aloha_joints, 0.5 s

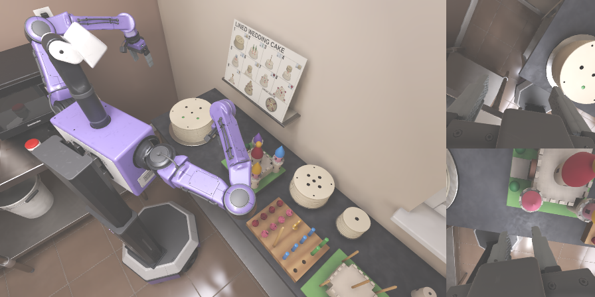R joints 99 94 94 140 -45 -116 85, 345 -317 253, 10 1 -99, 0 -100 -1, 34. L joints 162 31 16 98 -16 -78 42, 522 300 354, 14 0 -99, 1 -100 0, 94. Torso joints 766. Base. Camera -213 -673 1073, 51 34 -79, 54 -84 -2
[2.819, 0.535, 0.277, 1.711, -0.278, -1.360, 0.729, 1.00, 1.726, 1.648, 1.646, 2.448, -0.792, -2.030, 1.478, 0.37, 0.766, 0.000, 0.000, 0.000]

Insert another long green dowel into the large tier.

[2.819, 0.534, 0.277, 1.711, -0.278, -1.359, 0.729, 1.00, 1.822, 2.136, 1.652, 2.311, -0.688, -2.238, 0.981, 0.37, 0.766, 0.000, 0.000, 0.000]
